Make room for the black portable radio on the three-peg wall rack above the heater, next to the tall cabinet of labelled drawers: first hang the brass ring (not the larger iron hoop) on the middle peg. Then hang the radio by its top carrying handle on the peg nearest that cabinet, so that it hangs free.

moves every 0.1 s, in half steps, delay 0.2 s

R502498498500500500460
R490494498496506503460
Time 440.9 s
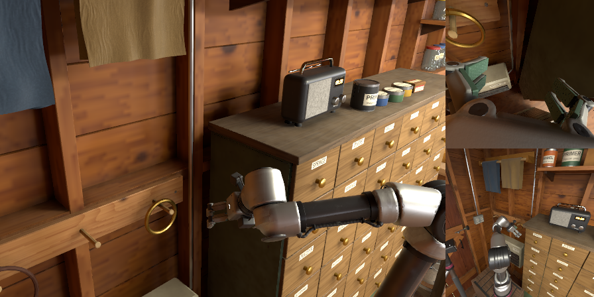C524 R513653477475574563596513524112

R473486496489514508460
R447476496480526515500
R424468495471536523460
R406464496466542527460
R400460495464546528460
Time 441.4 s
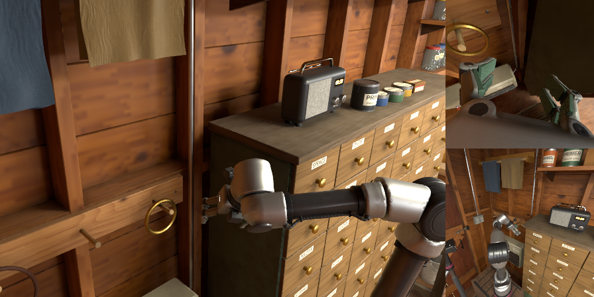C524 R503649476477579557597524505073

R398458495464548528460
R398458495462548530460
R402460497464546530500
R406460496466544527500
R423468497471538523500
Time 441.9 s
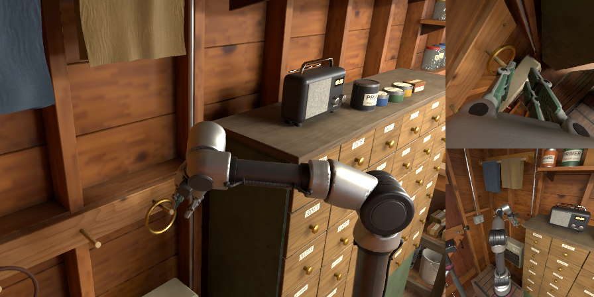C524 R480640476477589540583539460028

R445476496478528517500
R471484498490514512500
R490490498497506507500
hold
hold
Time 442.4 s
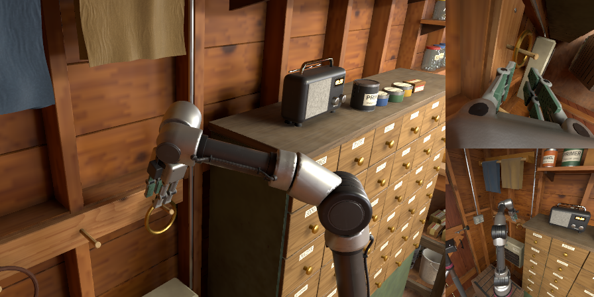C524 R464634476472591529564540434028

R502498500500498500500
hold
hold
hold
hold
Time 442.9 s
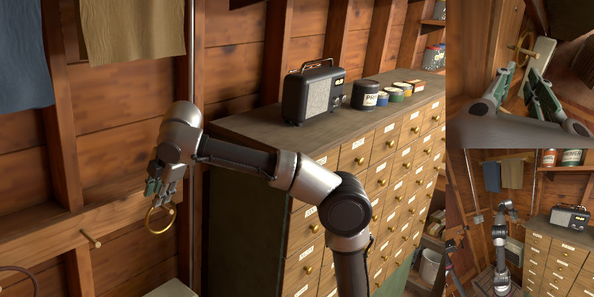C524 R464634476472591529563541434028

R504496497
R506494497
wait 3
R491508509
R481518521
R468532531
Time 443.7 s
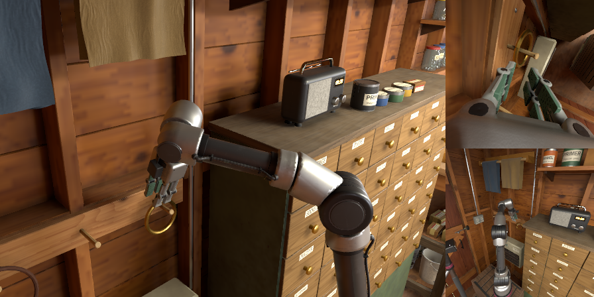C524 R464634476472591529563541434028

R469536533500498500500
R476542526
R488542514
R498542502
R502542500
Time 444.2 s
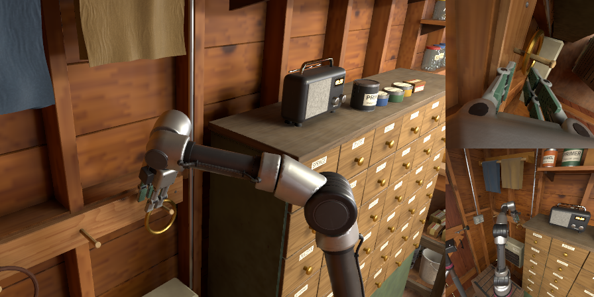C524 R457644483472592529564540435028

R504538497
R502532498
R502516498
hold
hold
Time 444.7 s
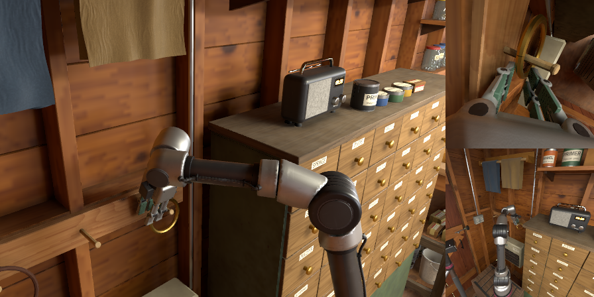C524 R457654483472591529564540435028

R504496499500500500472
hold
hold
R502498498
hold
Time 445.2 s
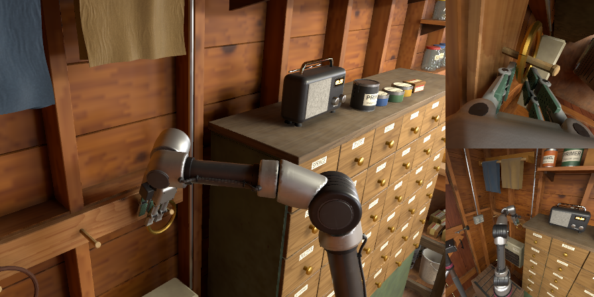C524 R457654483472591529564540435017

hold
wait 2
R510484488
R523472476
R540466458
R552472442
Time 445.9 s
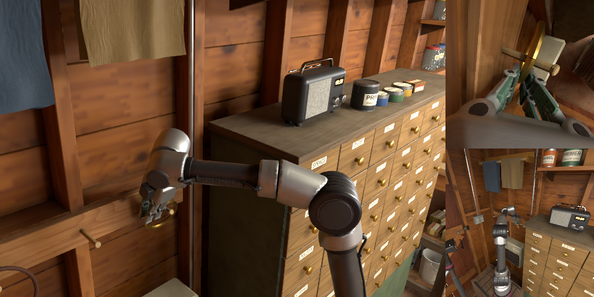C524 R457653482472592529564540435012

R548476426
R530480417500500500500
R487488413
R448492413
R422498413
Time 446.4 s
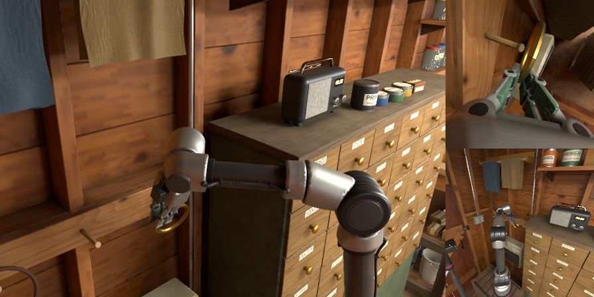C524 R467647465471591530564541435012

R416498414
R416498414
R416498415
R419498419
R426498426
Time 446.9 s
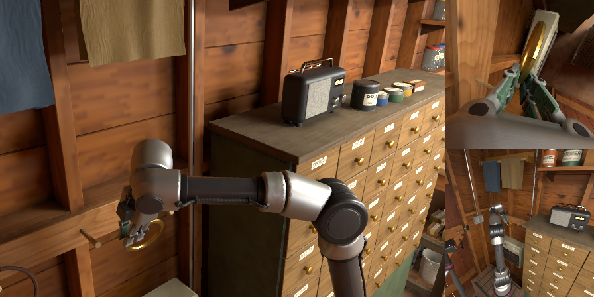C524 R450647446472591529564541435012

R445498442
R463498459
R483496480
hold
hold
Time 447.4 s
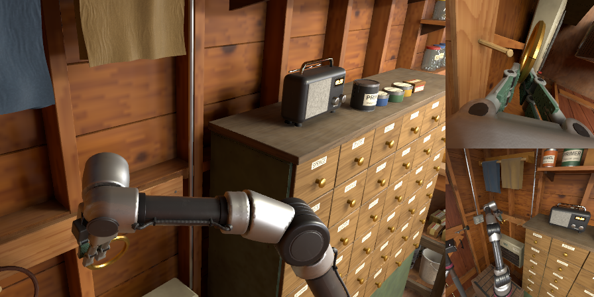C524 R433647430472591529564541435012

hold
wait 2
R504496501
R505496503
hold
hold
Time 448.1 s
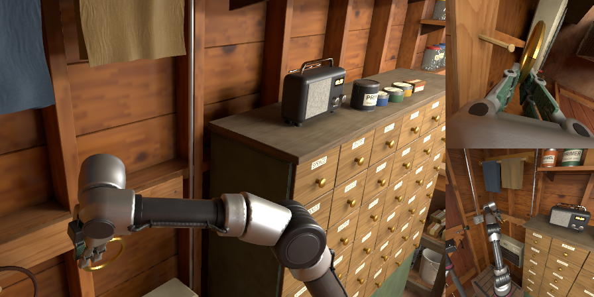C524 R432647429472591529564541435012

hold
R494496511
R483496523
R471496537
R466496544
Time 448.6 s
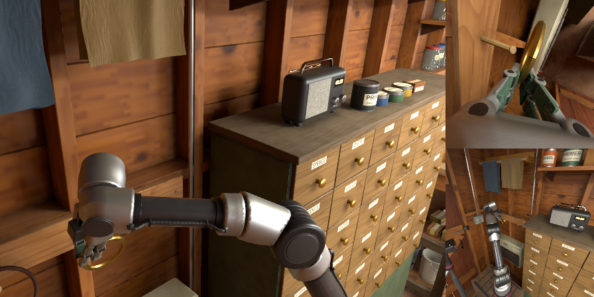C524 R431647431472591529564541435012

R462502546
R464506542
R471512533
R478518528
R488520516
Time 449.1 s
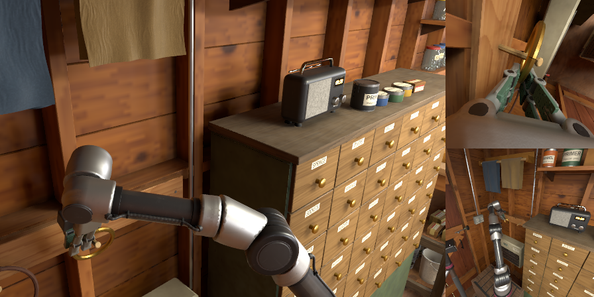C524 R421649442472592529564540435012

R497518507
R502508500
R504500499
hold
hold
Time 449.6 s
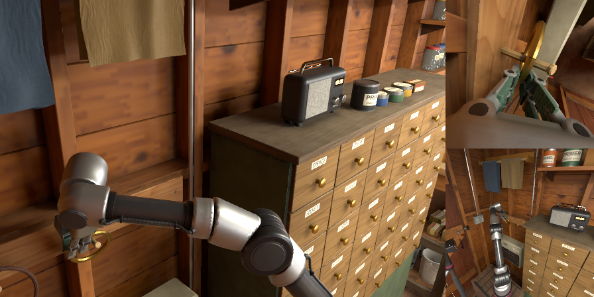C524 R419653444472591529564541435012

R504496499500502500522
hold
R504496499500500500500
hold
hold
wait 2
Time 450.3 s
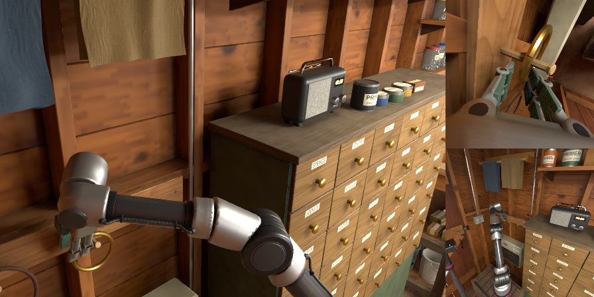C524 R419653444472591529564540434034

hold
R508478497
R515456490
R530436483503500504500
R547432477507500505500
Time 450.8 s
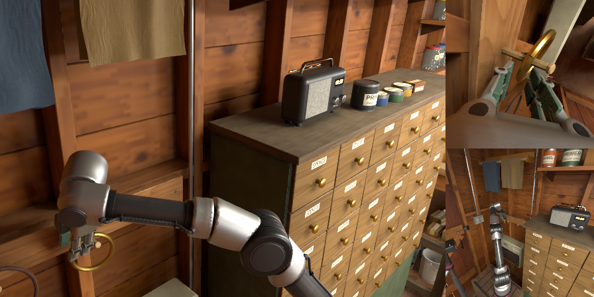C524 R419651444472591529564540435034

R573434473511502508500
R593442470516502512500
R604442476516502514500
R605440488516502514488
R600436507514502512500
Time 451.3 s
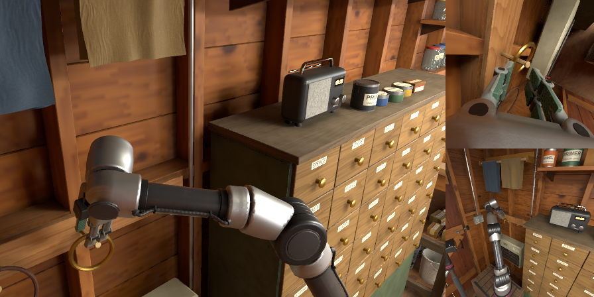C524 R435636438466586537560551438034

R597432524514502510500
R589430541511502508500
R582430550511502506500
R579430557511502506500
R579430557511502506500
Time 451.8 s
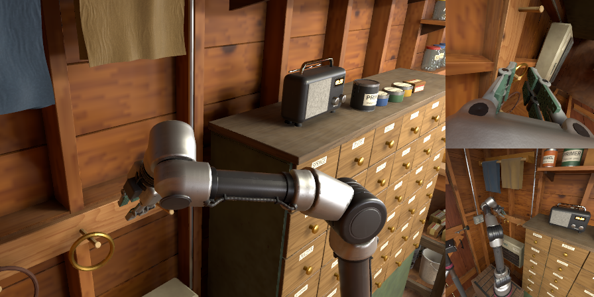C524 R458620443458577548554563444022

R582430558511504508500
R579430557509502509500
R579430557509502507500
R579430557511502506500
R579430557511504506500
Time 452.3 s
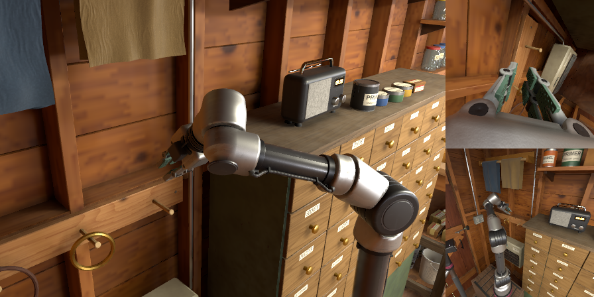C524 R480601459454569555548572450022

R581432557511502508500
R581434557511502506500
R584434558511502506500
R582438560509502507500
R586440560509502509500
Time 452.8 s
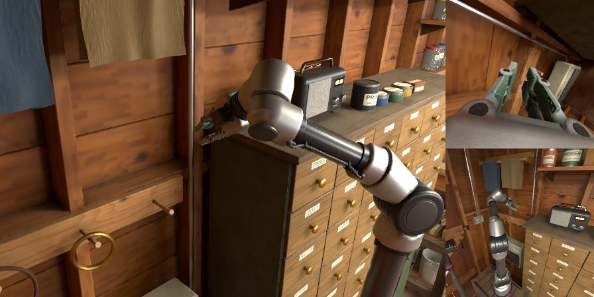C524 R498587472451562561543578455022

R586444560511502506500
R588446560511504506500
R588450562509504507500
R590452561509502507500
R590456563509502507500
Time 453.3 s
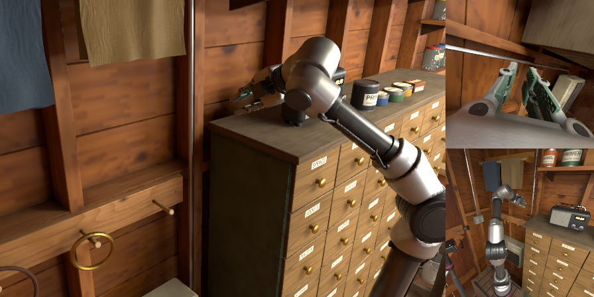C524 R519573488448554566538584461022

R590460563509502505500
R588466562509502505500
R584470558509502505500
R579472557507504505500
R577476555507504503500
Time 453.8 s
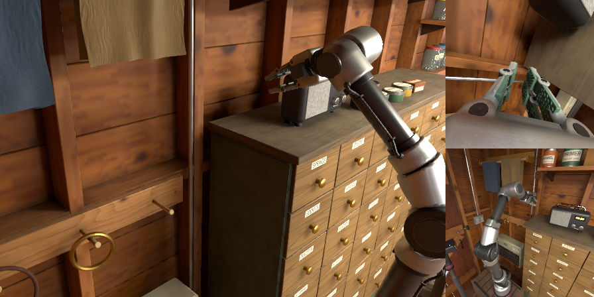C524 R542564504445547569533588467022

R577478555505502503500
R579480555505502503500
R579480557507502503500
R586480560507502503500
R592478563507502503500
